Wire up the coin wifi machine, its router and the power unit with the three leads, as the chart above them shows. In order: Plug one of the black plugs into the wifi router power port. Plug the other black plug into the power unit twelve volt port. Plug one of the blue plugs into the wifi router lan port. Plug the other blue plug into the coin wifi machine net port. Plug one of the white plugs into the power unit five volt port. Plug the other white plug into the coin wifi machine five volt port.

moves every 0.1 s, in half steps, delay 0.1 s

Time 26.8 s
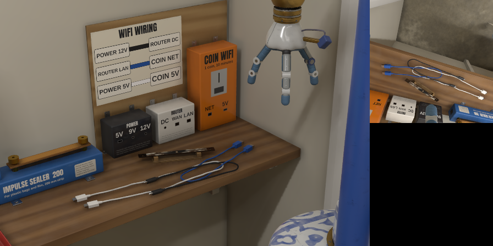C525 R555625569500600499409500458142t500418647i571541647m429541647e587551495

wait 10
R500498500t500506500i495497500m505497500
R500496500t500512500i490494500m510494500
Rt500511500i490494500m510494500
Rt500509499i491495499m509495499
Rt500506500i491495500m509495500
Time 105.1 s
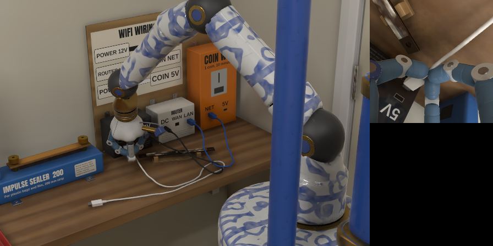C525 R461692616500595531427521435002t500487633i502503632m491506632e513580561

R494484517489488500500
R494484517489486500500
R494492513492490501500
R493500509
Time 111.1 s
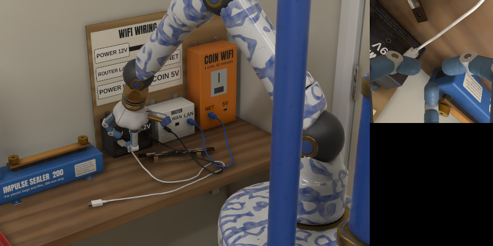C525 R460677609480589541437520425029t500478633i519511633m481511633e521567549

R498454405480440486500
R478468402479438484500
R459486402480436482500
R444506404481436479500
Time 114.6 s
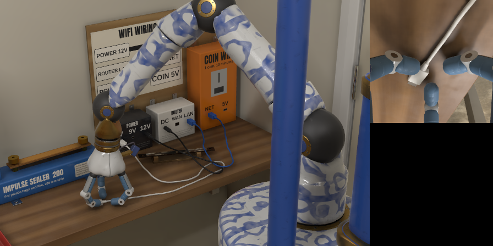C525 R450699566490599497530500405029t500477632i520511633m480511633e516580565

R500500500
hold
R499496498
hold
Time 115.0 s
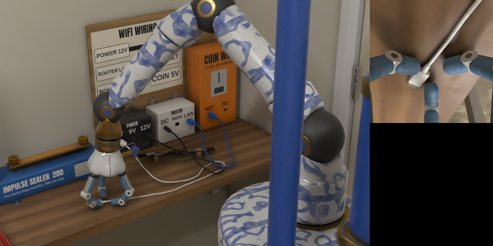C525 R450699566490599497530500405030t500477632i520511633m480511633e516581565

hold
hold
R507500506500502500500t500502500i498499500m502499500
R510502509500504500500t500506500i495498500m505497500
R507502508
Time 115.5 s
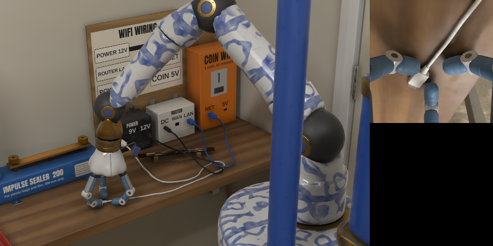C525 R451699567490599497530500404028t500478633i519511633m481511633e516580565

R503502503500502500500i495497500m505497500
R500502500500504500500t500503500i496497500m505497500
Rt500503500i496497500m505497500
R500502500t500504500i495497500m505497500
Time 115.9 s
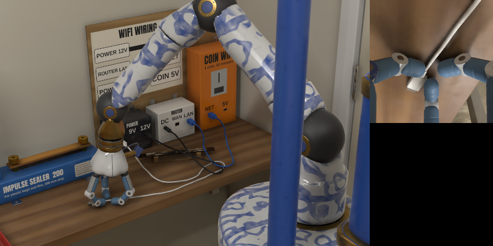C525 R451699568490599497527500404015t500484633i514508633m487508633e517580565

Rt500499500i495497500m505497500
Ri495497499m505496499
Ri495497499m505496499
Ri495497500m505496500
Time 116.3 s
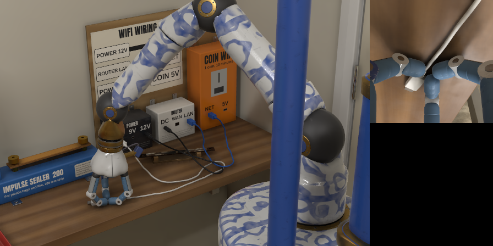C525 R451700568490599497527500404007t500484633i508505633m492505633e516580565

Rt500501500i498499500m502499500
Rt500506497i495498496m505497495
Rt500503500i497499499m503499499
Rt500505500i496499500
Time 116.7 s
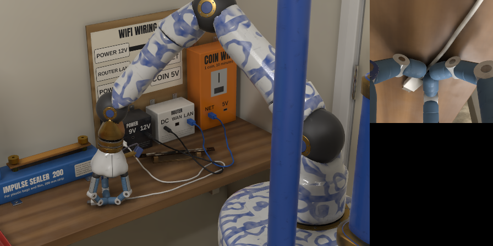C525 R451700568490599497527500404002t500486632i506503632m494503633e516580565

Rt500500501m505498500
Ri494498499m506497499
Rt500504498i495498496m506497496
Rt500509495i489495491m511495490
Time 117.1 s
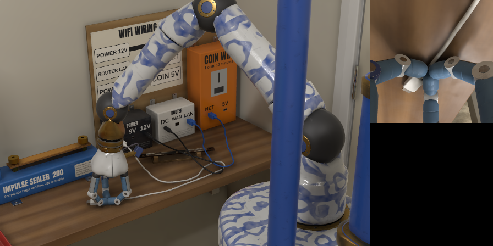C525 R451700568490599497527500404002t500486634i506502635m494502635e516580565

Rt500513492i485493486m515492485
Ri484492486m516492485
Rt500510493i486494489m513492488
Rt500506496i490496493m509495493
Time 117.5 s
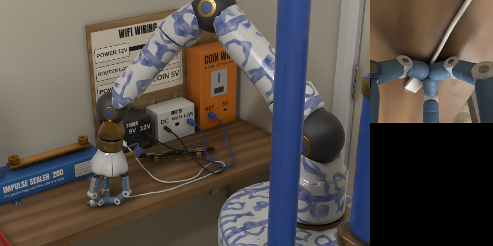C525 R451700568490599497527500404000t500488633i506502633m495502634e516580565

Ri491496494m508496494
Rt500504497i494498495m506498495
R500498500t500497499i503503498m497503498
R500496500t500491500i511508499m488508499
Rt500489501i514509500m486509499
R500496500t500492500
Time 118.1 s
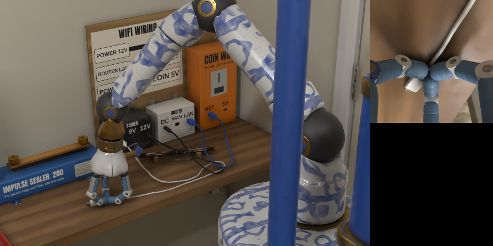C525 R451699568490599497527500404007t500485632i508504632m492505632e517580565

R500496500
hold
R502498499
R500498500
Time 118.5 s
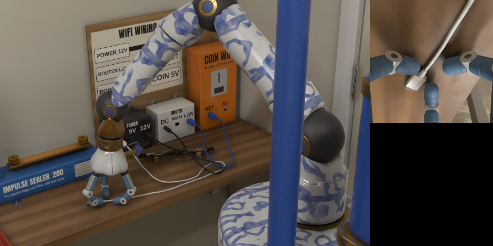C525 R451699568490599497527500404030t500477633i520511633m480512632e517580565

R500498500
hold
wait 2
R497502499499502498500
R496504500
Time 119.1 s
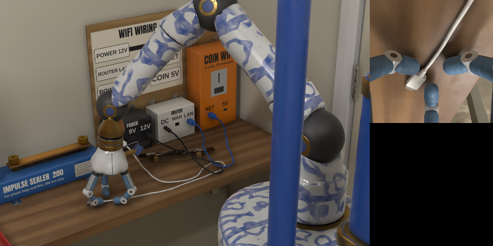C525 R451699568490599497527500404030t500477632i520511633m480512632e517580565

R493508498500504500500
R496508500
R498508501
R498510501
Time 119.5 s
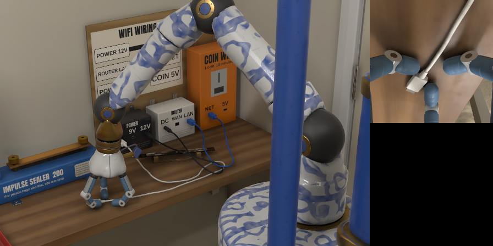C525 R450700567490599497525500403030t500477632i520511632m480512632e515581565

R500500500
hold
R500498500i501500502
hold
hold
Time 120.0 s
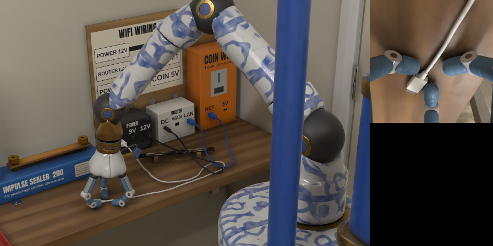C525 R450700567490599497525500403030t500477632i519511632m480512632e515581565

hold
R496502500t500502500i498499500m502499500
R491502499500502500500t500505500i496497500m504498500
R493502498500504500500
R497504499t500504500i496498500m504497500
R500504500500502500500t500503500i496498500m504497500
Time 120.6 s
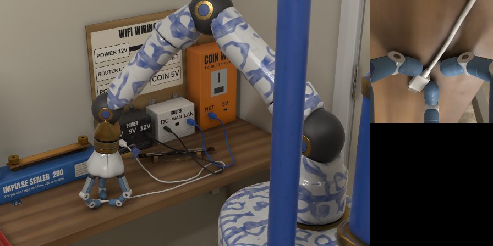C525 R449700567490599497524500403022t500481632i516509632m483510632e515582565

R500502500501502502500t500503500i496498501m504497500
R500502500t500504500i497498501m504498500
R500502500500502500500t500499500i497498501m499500500
Ri496498501
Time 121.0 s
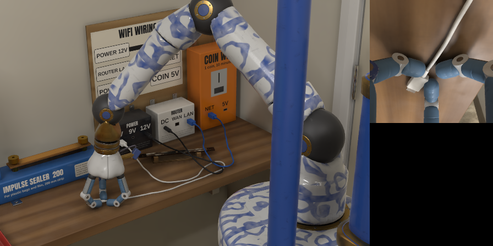C525 R449700567490599498522500402014t500484633i512507632m487508633e515581565

R500504500500500500500
Ri496498501
Ri497498501
Ri497498501
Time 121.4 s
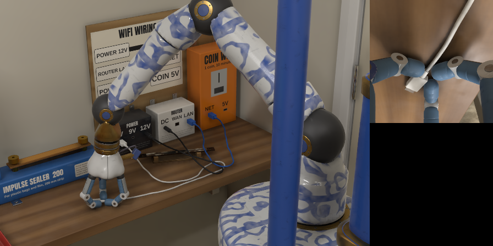C525 R449701567490599498522500402013t500483632i507504632m485508633e514581565

Rt500502499i499499499m503498498
Rt500506497i495497495m509495495
Rt500510495i491495491m513493491
R500500500t500510495i490494491m512493491
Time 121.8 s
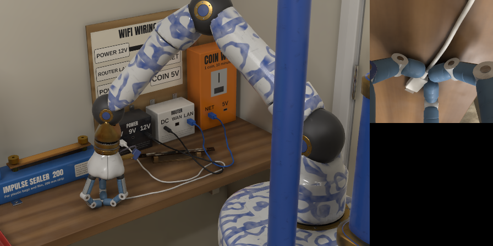C525 R449701567490599498522500402008t500484631i504502631m487507632e514582565

Rt500506497i494496496m506496496
R503494501t500503499i498497499m502498499
R510478505t500502500i499498500m501498500
R518456508500502500500
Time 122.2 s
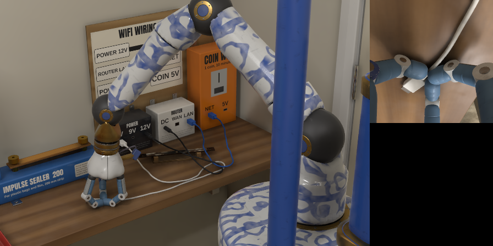C525 R449701567490599498522500402003t500486631i502503630m491507630e515581565

R530430512500506500500t500504498i498497498m502497498
R544414520503512501500i497496497m504497497
R563406530504518500500t500505498i496496497m504496497
R579408539504522500500t500505497i495496496m505496496
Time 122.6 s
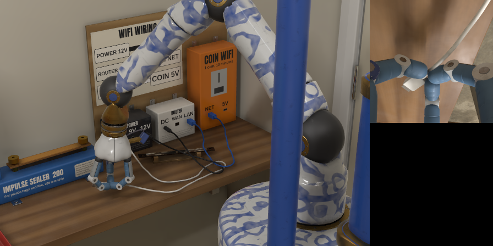C525 R455688570489599499518501402004t500486632i503503631m490507631e524572562

R587410544504522499500t500506497i495495496m506496496
R591414547504522499500t500507497i494495495m507495496
R594420550504522499500t500507496i493494494m507495495
R600428554504522500500t500506497i494495496m506495496
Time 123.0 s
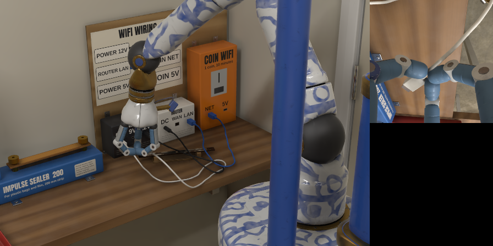C525 R472669578488599504502505400003t500487632i502503631m491506631e542559553

R604442561504524499500t500504498i497497498m503497498
R608456566504524499500
R610472570504524499500
R611482573506524498500i496496497m504497497
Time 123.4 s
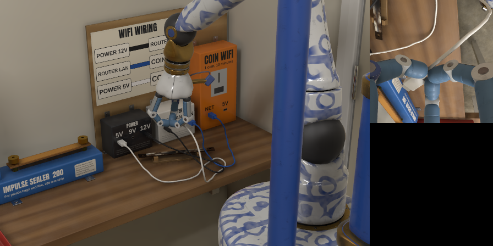C525 R493657590489599509486507401003t500487633i502503632m491506632e555553541

R608492577506522498500t500505497i496496496
R605502580506522498500t500506497i495495496m505496496
R603514585506522498500i494495495m506495495
R596524590506524498500t500507496m507495495
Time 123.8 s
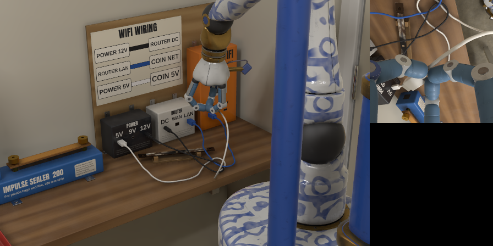C525 R516655606491599514470511405003t500487633i502503632m491506632e560552537

R585534594506524498500i493494494
R577544597505522496500t500508495i492494493m508494494
R567554603506522498500i491493492m509494493
R555560605506524498500t500509495
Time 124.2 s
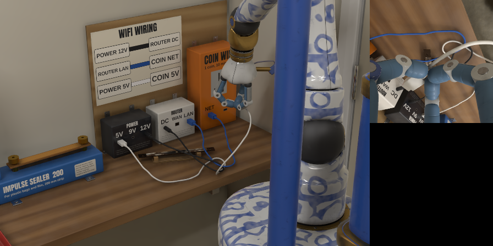C525 R534661624495598518455514412003t500487633i502503632m491506632e562555550

R537568608507524497500t500508495i492494493m508494494
R520574608507524497500t500505497i496496496m505497497
R500580607507522497500t500504498i497496498m503497498
R488580603506520498500
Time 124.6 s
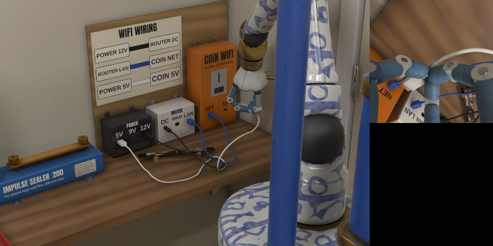C525 R544675646499598521441517421002t500487633i502503632m491506632e563565570

R476570588506516498500
R473554570506510498500t500505497i496496496m505496496
R473536549t500506497i495495496
R478522532502502499500t500507496i494495495m506496495
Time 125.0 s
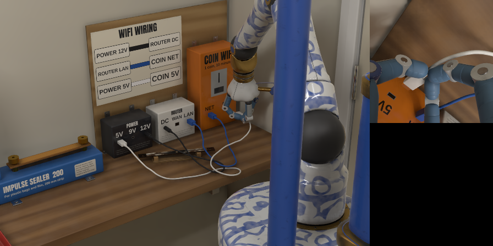C525 R541689664503597523433519428003t500487633i502503632m491506633e557580586

R487510516i494494494m507495494
Rt500508495i493494493m508495494
R500500500503500501500i492493493m508494494
Rt500509494i491493492m509494493
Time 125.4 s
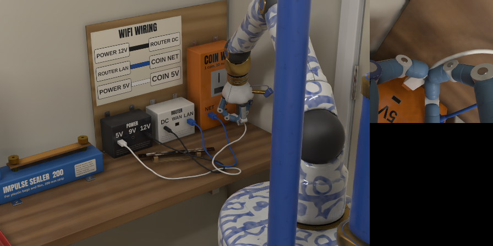C525 R538692669504597523432520429003t500487633i502503632m491506632e555584590

hold
R498498501
R496492506501498502500t500506496i495495495m506496495
R492488512502496506500t500505497i496496497m504497497
